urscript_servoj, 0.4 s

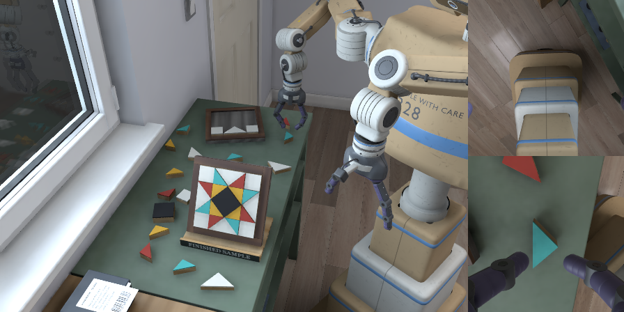R joints 82 138 -116 133 -61 -16 -46, -1 -511 884, 0 0 -100, -57 82 0, 30, tips 0 -23 146, 0 23 146. L joints 122 -13 -107 81 -71 34 -85, 347 -11 1073, 0 0 -100, 0 -100 0, 126, tips 0 75 146, 0 -74 147. Torso joints 556. Base. Camera 985 342 1730, -52 -61 -60, -75 66 -3
servoj([1.4282, 2.4092, -2.0219, 2.3201, -1.0710, -0.2768, -0.7982]) # right
rq_move(195) # right
set_thumb([0.000, -0.023, 0.146]) # right
set_index([0.000, 0.023, 0.146]) # right
servoj([2.1271, -0.2287, -1.8611, 1.4113, -1.2347, 0.5894, -1.4788]) # left
rq_move(0) # left
set_thumb([0.000, 0.075, 0.146]) # left
set_index([0.000, -0.074, 0.147]) # left
set_torso([0.556])
set_base([0.000, 0.000, 0.0000])

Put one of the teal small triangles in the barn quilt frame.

servoj([1.4974, 2.3721, -2.1618, 2.2483, -1.0006, -0.3379, -0.8653]) # right
rq_move(221) # right
set_thumb([0.000, -0.018, 0.145]) # right
set_index([0.000, 0.017, 0.145]) # right
set_base([0.000, 0.000, -0.0003])
